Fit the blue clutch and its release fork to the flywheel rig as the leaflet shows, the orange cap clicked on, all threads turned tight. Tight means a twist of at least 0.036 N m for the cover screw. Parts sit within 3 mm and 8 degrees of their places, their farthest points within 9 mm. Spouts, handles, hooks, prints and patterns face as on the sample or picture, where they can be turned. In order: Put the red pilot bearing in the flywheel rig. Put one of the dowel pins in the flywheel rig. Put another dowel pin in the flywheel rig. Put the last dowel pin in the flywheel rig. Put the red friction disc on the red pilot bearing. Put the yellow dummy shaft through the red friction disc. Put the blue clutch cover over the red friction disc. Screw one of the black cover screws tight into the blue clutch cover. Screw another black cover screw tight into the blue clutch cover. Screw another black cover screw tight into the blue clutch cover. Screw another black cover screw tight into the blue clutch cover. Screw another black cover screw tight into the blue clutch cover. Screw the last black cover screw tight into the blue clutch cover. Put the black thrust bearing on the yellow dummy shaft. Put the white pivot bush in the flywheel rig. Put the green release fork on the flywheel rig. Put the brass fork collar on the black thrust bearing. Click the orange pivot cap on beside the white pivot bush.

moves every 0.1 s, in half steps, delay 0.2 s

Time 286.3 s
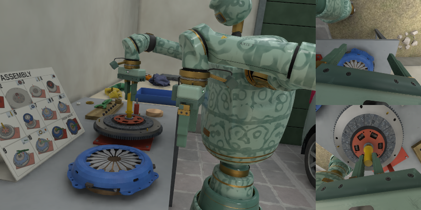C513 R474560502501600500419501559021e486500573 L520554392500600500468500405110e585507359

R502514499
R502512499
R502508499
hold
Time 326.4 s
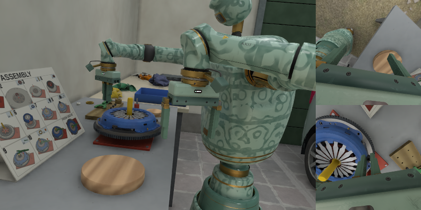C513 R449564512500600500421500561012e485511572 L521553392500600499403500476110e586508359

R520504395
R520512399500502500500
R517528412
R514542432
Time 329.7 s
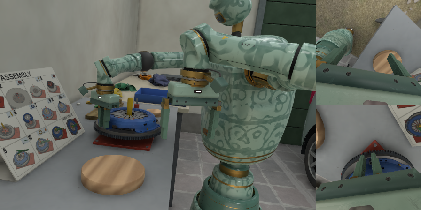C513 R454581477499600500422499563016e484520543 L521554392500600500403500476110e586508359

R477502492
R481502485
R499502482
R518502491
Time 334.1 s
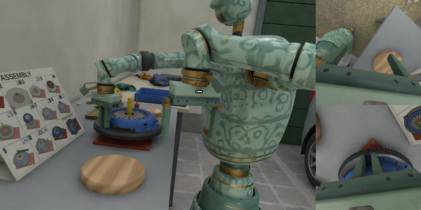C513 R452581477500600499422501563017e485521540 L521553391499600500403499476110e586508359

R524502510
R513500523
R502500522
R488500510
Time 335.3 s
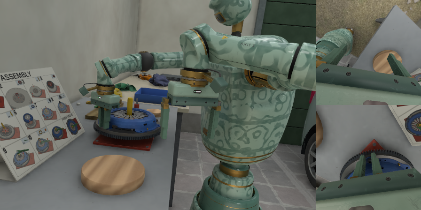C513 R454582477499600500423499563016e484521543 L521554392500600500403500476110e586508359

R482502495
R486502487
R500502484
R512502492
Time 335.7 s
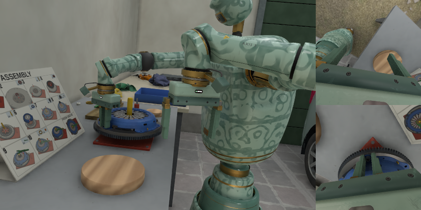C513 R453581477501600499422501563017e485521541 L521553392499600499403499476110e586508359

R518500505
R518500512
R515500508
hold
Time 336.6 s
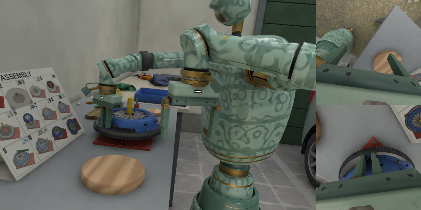C513 R455581478499600500423499563016e484521543 L521553392500600499403500476110e586508359

hold
hold
hold
R498500501500506500500
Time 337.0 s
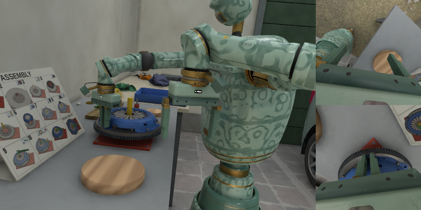C513 R454581478500600500421500561011e485521542 L521553392500600499403499476110e586508359

R498500501500514500500
R498500501500520500500
R498500501500522500500
R498500501500520500500
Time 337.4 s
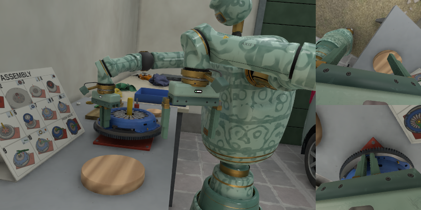C513 R454581478500600500426500567011e485520542 L521553392500600499403499476110e586508359

R498500501498516501500
R498500501498512501500
hold
hold
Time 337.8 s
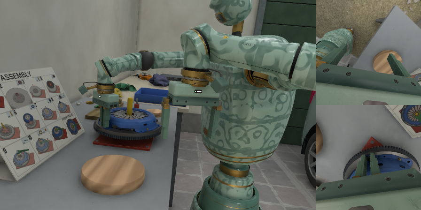C513 R454581478500600499433501574011e484520542 L521553392500600499403499476110e586508359

R498502501500502500510
R498502501500502500504
R500500500
R500496500
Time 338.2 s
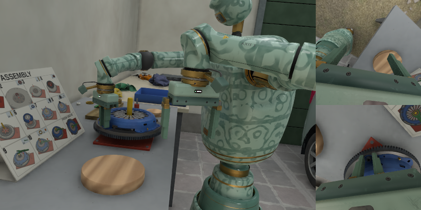C513 R453581478500600500434501575019e484520542 L521553392500600499403499476110e586508359

R499488498
R499478496
R498466499501498502500
R497456511501490502500
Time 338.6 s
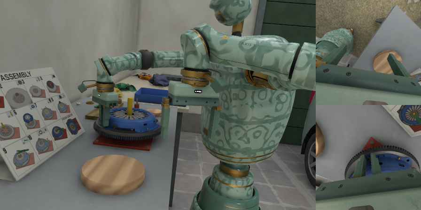C513 R453578477500600499434501575015e484518542 L521553392500600499403500476110e586508359

R496452530500478500500
R492458560500470500500
R489470586500464500513
R487484603500462500500
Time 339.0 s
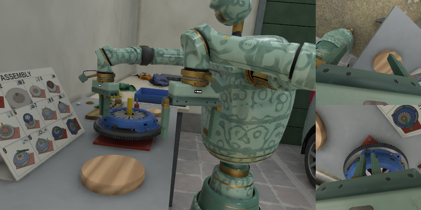C513 R452569483500600500425500566015e483513548 L521553392500600500403500476110e586508359

R488494611500462500500
R487502616502464499500
R485506616502464499500
R485510616500464500500
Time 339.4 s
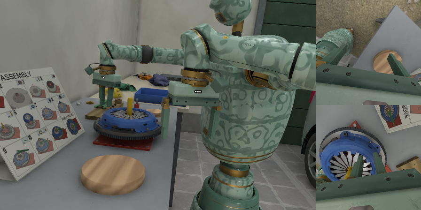C513 R449566506499600499410500543028e484514569 L521553392500600500403500476110e586508359

R487512618500466500500
R487512616502468499500
R486512614502466499500
R486512614500466500500
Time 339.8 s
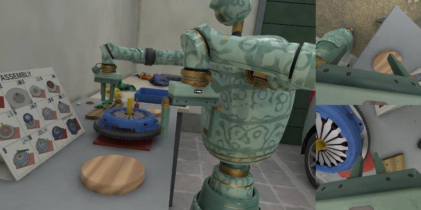C513 R446568530500600499402500520028e490518587 L521553392500600500403499476110e586508359

R486512614500466500500
R485514616500466500500
R486518614501464502500
R485524610501462502500
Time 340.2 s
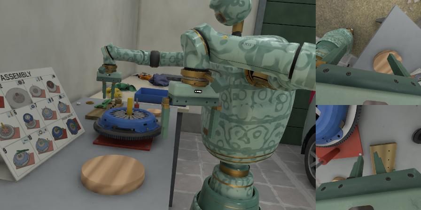C513 R443570554500600499400500495028e498521601 L521553392500600500403499476110e586508359

R487534603501462502500
R489546586500464500500
R493556564502468501500
R497550532502478501500
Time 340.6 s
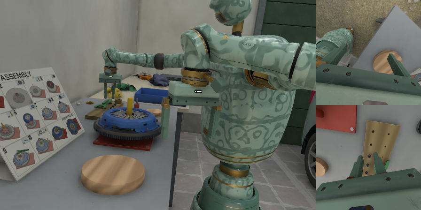C513 R441577576500600499405500468028e505524608 L521553392500600500403499476110e586508359

R499538511
R500522500
R500510500500500500500
hold
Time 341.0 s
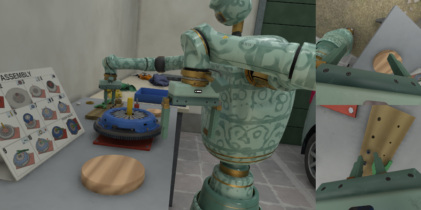C513 R440585580500600500409500459028e506527609 L521553392500600499403499476110e586508359

hold
R502508499
R502516499
R500528500
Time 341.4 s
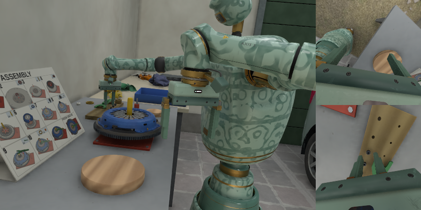C513 R440585580500600500409500459028e506528609 L521553392500600499403499476110e586508359

R500534500
R500532500
R500522500
R500512500499500502500
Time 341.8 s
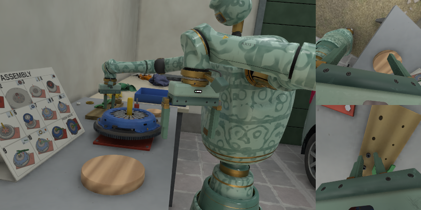C513 R440591580501600500409500459028e506530608 L521553392500600499403500476110e586508359

hold
hold
hold
R500502500500500500472
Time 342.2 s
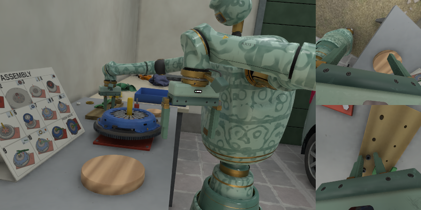C513 R440592580499600499409499459028e507531608 L521553392500600499403499476110e586508359

hold
hold
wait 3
R502488501
R504472499
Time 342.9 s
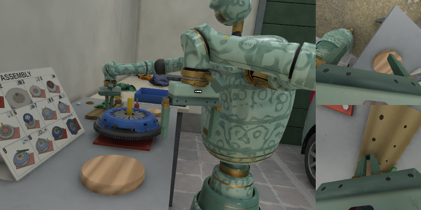C513 R440592580499600499409499459012e507531608 L521553392500600499403499476110e586508359

R508464485
R516464469502502499500e497476503
R528462444
R538460427
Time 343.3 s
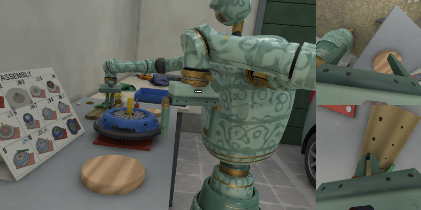C513 R441587578499600499409499459012e507528609 L521553392500600499403499476110e586507359

R543462417499502498500
R545464415
R546466410499504498500
R546468410
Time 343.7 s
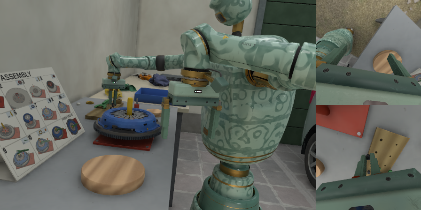C513 R449578563499600500408499461012e504524608 L521553392500600499403500476110e586507359

R544470411
R544472411500502500500
R541482418
R535496432499502498500
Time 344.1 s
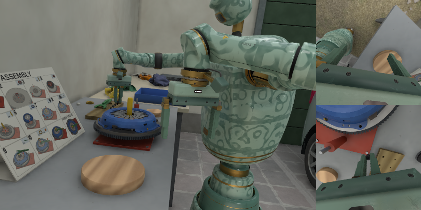C513 R458571544499600500407499462012e499521601 L521553392500600499403500476110e586507359

R522512461
R506520486
R502518499
hold
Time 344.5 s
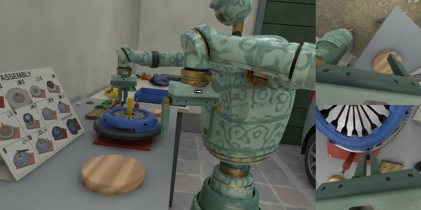C513 R464571532500600500407500464012e495522596 L521553392500600499403500476110e586507359

hold
hold
R499512502500502500500
R497524503
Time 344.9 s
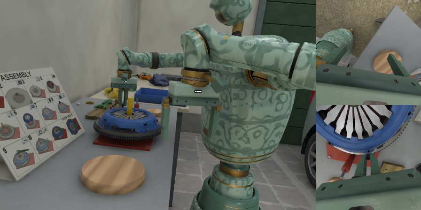C513 R464572532500600500407500463012e495522596 L521553392500600499403499476110e586507359

R498528501
R500522500
R500518500499500502500
R500516500
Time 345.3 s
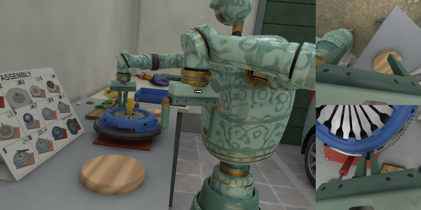C513 R463577532500600500407500464012e496525596 L521553392500600499403500476110e586507359

R500516500
R500514500
hold
hold
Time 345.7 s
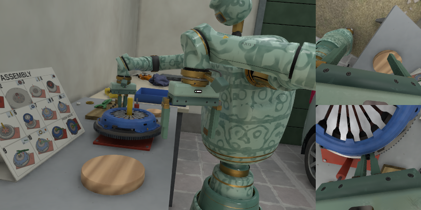C513 R463580532499600499407499464012e496526596 L521553392500600499403499476110e586507359

hold
hold
R500502500500500500510
R500502500500500500504
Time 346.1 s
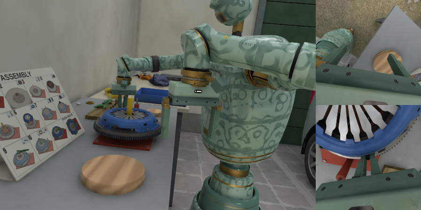C513 R463580532500600500407499464012e496527596 L521553392500600499403499476110e586507359

hold
hold
R502502508
R505502524
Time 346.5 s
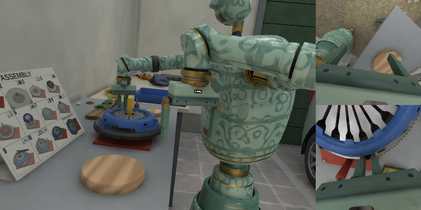C513 R463580532500600500407500464016e496527596 L521553392500600499403499476110e586507359

R496504524
R482502509
R483502490
R497502476
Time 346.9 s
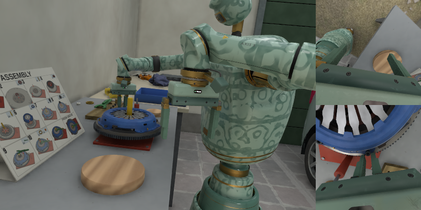C513 R462580536500600499407499464016e497527598 L521553392500600499403499476110e586507359

R516502475
R528504480
R523504494
R508504521
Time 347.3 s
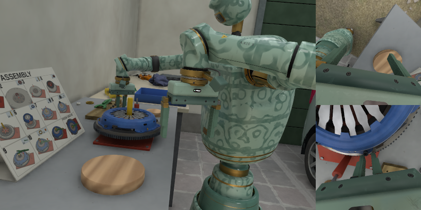C513 R463580533500600500407500464016e496526596 L521553392500600499403500476110e586507359

R492502525
R480502510
R483502490
R497502476
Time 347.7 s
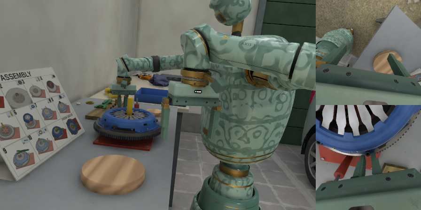C513 R462581536499600499407499464016e497527598 L521553392500600499403499476110e586507359

R514502475
R528502480
R525504493
R507504519
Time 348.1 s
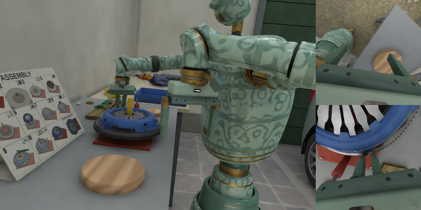C513 R463580533500600500407500464016e496526596 L521553392500600499403499476110e586507359

R492504525
R480504512
R481502491
R497500474
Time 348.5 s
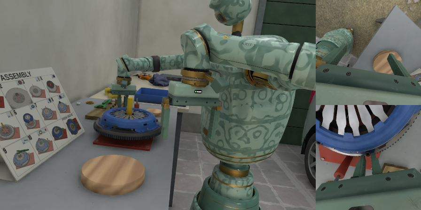C513 R462581536499600499407499464016e497527598 L521553392500600499403499476110e586507359

R516502475
R530502481
R531502491
R510502514
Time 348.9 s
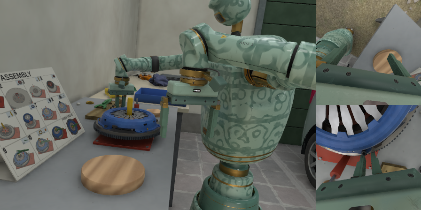C513 R463581534500600500407500464015e496526597 L521553393500600499403500476110e585507359

R494504522
R480504512
R481502491
R497500474
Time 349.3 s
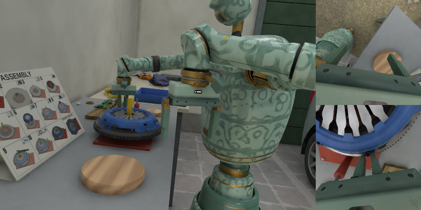C513 R462581536500600499407499464016e497527598 L521553392500600499403499476110e586507359

R516502475
R530502481
R533502491
R510502514
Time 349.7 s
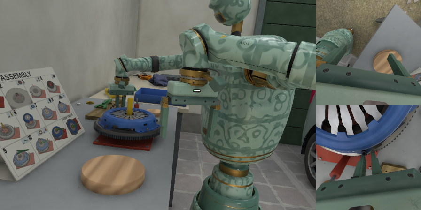C513 R463581534500600500407500464015e496526597 L521553393500600499403500476110e585507359

R494504522
R480504512
R481502491
R497500474
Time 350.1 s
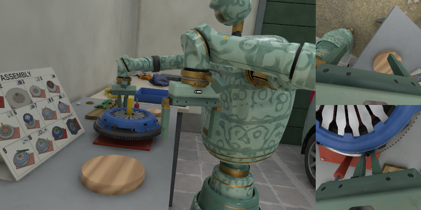C513 R462581536499600499407499464016e497527598 L521553392500600499403499476110e586507359

R514502475
R530502481
R529502492
R509502516
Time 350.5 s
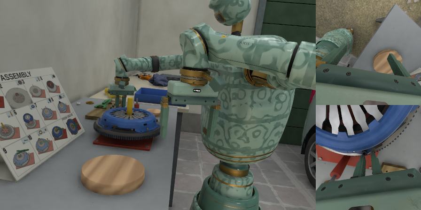C513 R463581534500600500407500464016e496526597 L521553393500600499403499476110e585507359

R494504522
R480504512
R481502491
R495500474
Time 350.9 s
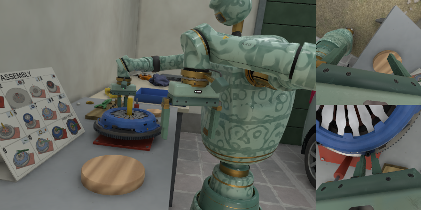C513 R462581536500600499407499464016e497527598 L521553392500600499403499476110e586507359

R514502475
R530502481
R531502491
R510502514
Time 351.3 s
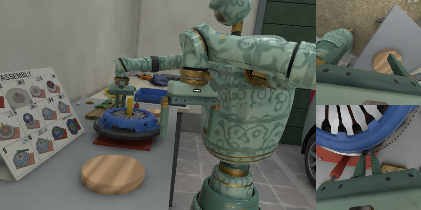C513 R463581534500600500407500464015e496526597 L521553393500600499403499476110e585507359

R494502522
R480502512
R481502493
R495502476
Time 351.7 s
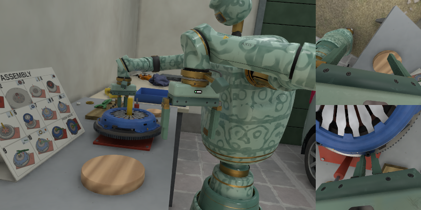C513 R462581535499600499407499464016e497527598 L521553392500600499403499476110e586507359

R514502475
R528502480
R526502491
R506502515
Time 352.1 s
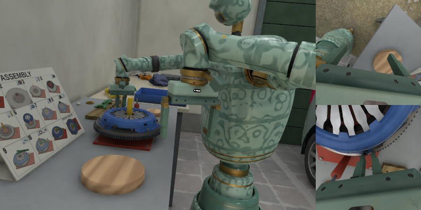C513 R463581533500600500407500464016e496526596 L521553392500600499403499476110e586507359

R491502521
R482502511
R483502492
R496502478
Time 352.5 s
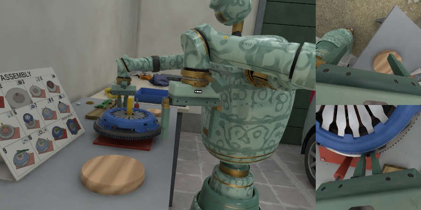C513 R462581535500600499407499464016e497527598 L521553392500600499403499476110e586507359

R509502479
R517502485
R513502503
R505502519
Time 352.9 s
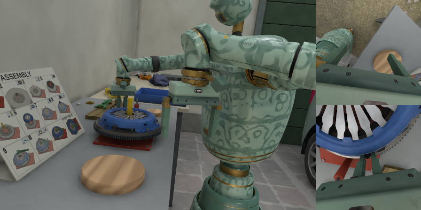C513 R463581532500600500407500464016e496527596 L521553392500600499403500476110e586507359

R493502519
R483500507
R485500492
R497502480
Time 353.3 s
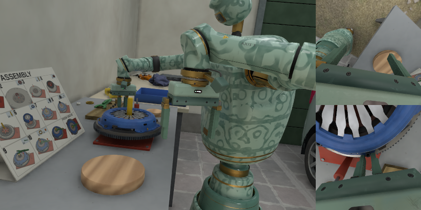C513 R462581535500600499407499464016e497527598 L521553392500600499403499476110e586507359

R500502479
hold
R494500493
hold
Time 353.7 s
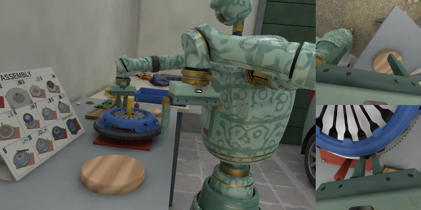C513 R463581532501600500407501464017e496527595 L521553392500600499403499476110e586507359

hold
hold
R497498503499512502500
R500496508499522502483
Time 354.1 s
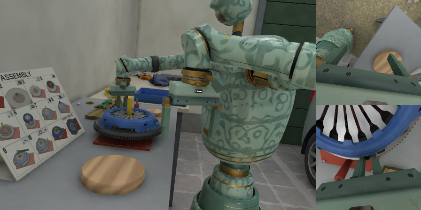C513 R463581532501600500407501464017e496527595 L521553392500600499403499476110e586507359

R500496508499518502500
R497496505501508504500
hold
R495498504501502502500
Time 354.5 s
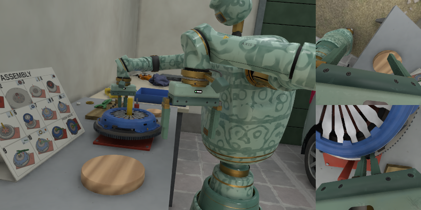C513 R463581533501600499403501474012e496526597 L521553392500600500403500476110e586507359

R495498505501510502500
R497498505501520502500
R497498505501522502500
R497498505501520502500
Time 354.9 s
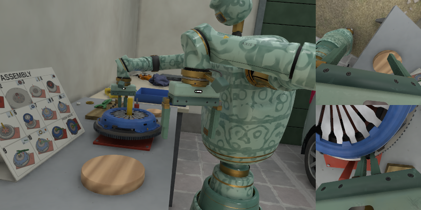C513 R463581533501600499402501481012e496526597 L521553392500600500403499476110e586507359

R498496507501518502500
R498496507501514502500
R497498505501510502500
hold
